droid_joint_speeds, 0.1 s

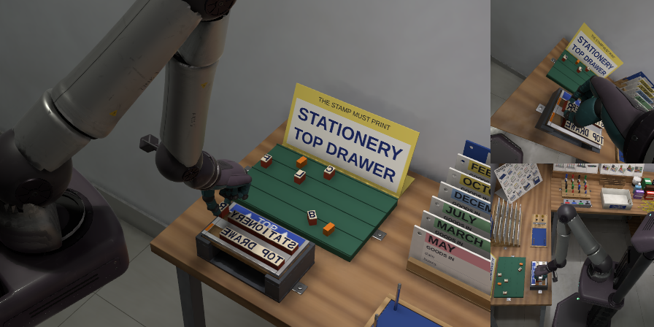R joints 20 49 16 137 -4 -39 -21, 401 28 97, 0 0 -100, 98 22 0, 8, tips 15 30 124, 15 61 126, 7 44 64, -10 41 57, -21 41 51. Torso joints 817. Base. Camera -167 -778 1087, 46 59 -67, 77 -63 -3

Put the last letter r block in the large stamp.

[0.04, 0.06, -0.04, 0.04, -0.07, -0.09, -0.01, 1.00, 0.000, 0.000, 0.000, 0.000, 0.000, 0.000, 0.000, 0.000, 0.000, 0.000, 0.000, 0.000, 0.000, 0.000, 0.000, -0.003, 0.000, 0.000, 0.00]
